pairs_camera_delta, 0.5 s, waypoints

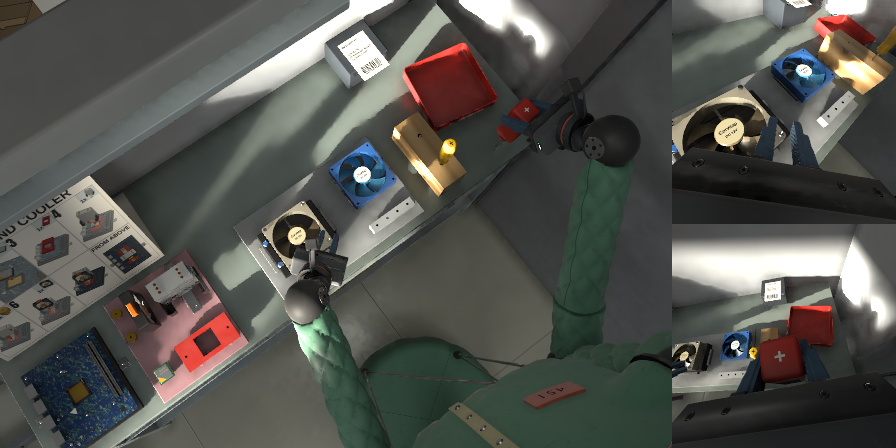R 353 -216 1102, -50 -38 77, 74 -65 16, 42. L -17 32 1264, 19 -57 80, 97 25 -5, 20. Base. Camera 2135, 0 -23 -97

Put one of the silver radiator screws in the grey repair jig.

R: position x=+0 y=+0 z=-1 grip=-10 | L: position x=+3 y=+4 z=+16 rotation rx=-0.1 ry=-0.2 rz=-0.5 | base forward=+0 left=+0 turn_left=+0.0
